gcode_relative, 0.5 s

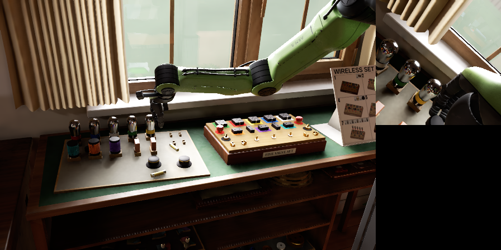R 417 -576 121, -11 -10 -99, -1 -100 10, 18, tips 15 30 124, 24 62 125, 6 64 125, -11 43 55. Base. Camera 652 376 569, -30 -85 -43, -95 32 3

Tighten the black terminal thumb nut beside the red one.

G91 G1 X26.9 Y90.9 Z-9.3 A3.6 B-5.0 C14.0 S3.4
